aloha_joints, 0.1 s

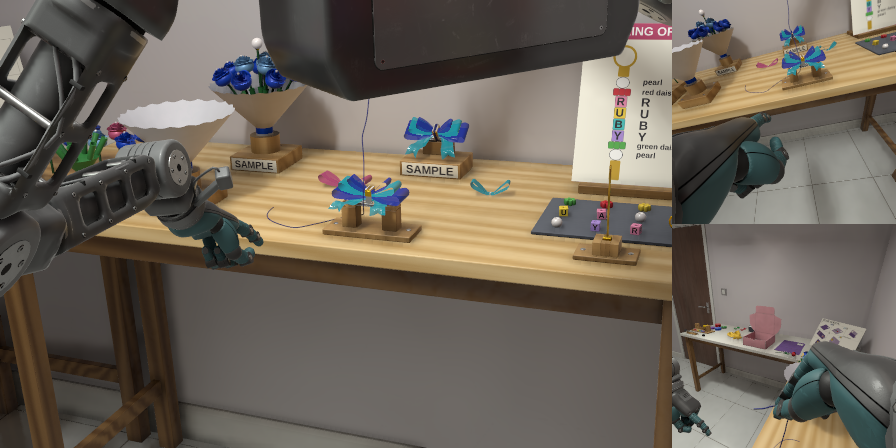R joints 44 52 -28 92 108 -74 -14, 547 -228 1168, -24 51 -82, 71 67 21, 0, tips 14 42 125, 17 51 126, 7 44 68, -10 41 60. L joints 3 42 -42 114 41 -52 15, 362 96 832, -23 -20 -95, -82 57 8, 0, tips 30 -82 89, 28 -147 93, 5 -41 64, -10 -38 59. Torso joints 449. Base. Camera -772 504 1348, 84 -41 -34, -46 -89 -6
[0.058, 0.727, -0.727, 1.991, 0.722, -0.900, 0.257, 0.00, 0.030, -0.082, 0.089, 0.028, -0.147, 0.093, 0.005, -0.041, 0.064, -0.010, -0.038, 0.059, 0.765, 0.904, -0.496, 1.600, 1.886, -1.289, -0.243, 0.00, 0.014, 0.042, 0.125, 0.017, 0.051, 0.126, 0.007, 0.044, 0.068, -0.010, 0.041, 0.060, 0.449, 0.000, 0.000, 0.000]

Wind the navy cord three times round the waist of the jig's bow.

[0.059, 0.727, -0.727, 1.994, 0.723, -0.902, 0.258, 0.01, 0.030, -0.082, 0.089, 0.028, -0.146, 0.094, 0.005, -0.040, 0.064, -0.010, -0.037, 0.059, 0.870, 0.823, -0.558, 1.354, 1.874, -1.344, -0.383, 0.00, 0.016, 0.049, 0.123, 0.018, 0.045, 0.124, 0.007, 0.044, 0.068, -0.010, 0.041, 0.061, 0.448, 0.000, 0.000, 0.000]
